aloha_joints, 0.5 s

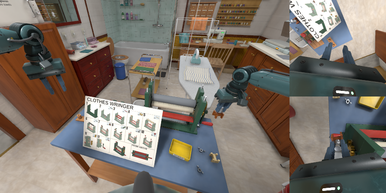R joints 92 58 -101 79 91 -77 19, 531 -399 210, 7 0 -100, -2 100 0, 20. L joints 115 53 -111 80 -76 93 -124, 515 367 351, 0 2 -100, -53 85 2, 34. Torso joints 499. Base. Camera 116 -1 625, 79 -1 -62, -1 -100 0
[2.016, 0.931, -1.936, 1.391, -1.332, 1.626, -2.165, 0.31, 1.601, 1.015, -1.755, 1.370, 1.594, -1.350, 0.333, 0.18, 0.499, 0.000, 0.000, 0.000]

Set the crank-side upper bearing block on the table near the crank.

[2.016, 0.931, -1.936, 1.392, -1.332, 1.626, -2.165, 0.31, 1.398, 1.078, -1.834, 1.443, 1.519, -1.036, 0.194, 0.12, 0.499, 0.000, 0.000, 0.000]
